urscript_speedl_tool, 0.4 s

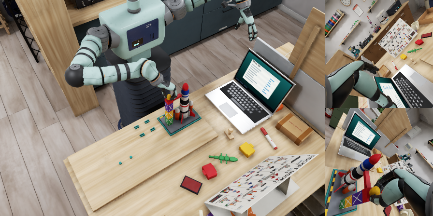R 14 1002 820, 2 100 -7, 98 -4 -21, 14, tips 12 23 104, 17 50 105, 4 48 104. L 366 814 1045, 0 100 0, -56 0 83, 81, tips 13 10 103, 18 -89 104, 3 -90 105. Base. Camera 1254, -2 80 60, 100 2 0

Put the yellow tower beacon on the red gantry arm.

speedl(in_tool([-0.007, 0.000, 0.008, -0.03, 0.23, 0.01]), a=5) # right
rq_move(255) # right
set_thumb([0.000, 0.000, 0.000]) # right
set_index([0.000, 0.000, 0.000]) # right
set_middle([0.000, 0.000, 0.000]) # right
speedl(in_tool([0.000, -0.001, 0.000, 0.00, 0.00, 0.00]), a=5) # left
rq_move(0) # left
set_thumb([0.000, 0.000, 0.000]) # left
set_index([0.000, 0.000, 0.000]) # left
set_middle([0.000, 0.000, 0.000]) # left
set_base([0.000, 0.000, 0.000])
